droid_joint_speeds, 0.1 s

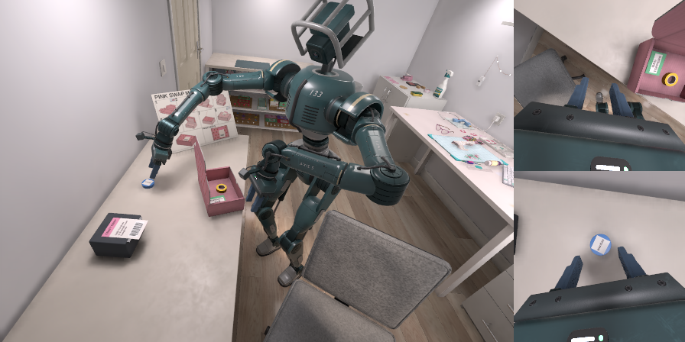R joints 86 27 -110 59 77 -52 54, 669 -233 896, 42 -7 -91, -19 -98 -1, 66. L joints 85 53 -93 119 71 -77 56, 444 186 971, 26 -5 -97, -22 -98 0, 40. Torso joints 443. Base. Camera 792 647 1551, -48 -63 -61, -83 54 10

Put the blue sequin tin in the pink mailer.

[-0.43, -0.42, 0.18, -1.00, 0.17, 0.25, -0.57, 0.40, 0.01, 0.02, 0.00, 0.04, -0.01, -0.01, 0.02, 0.64, 0.001, 0.000, 0.000, 0.00]
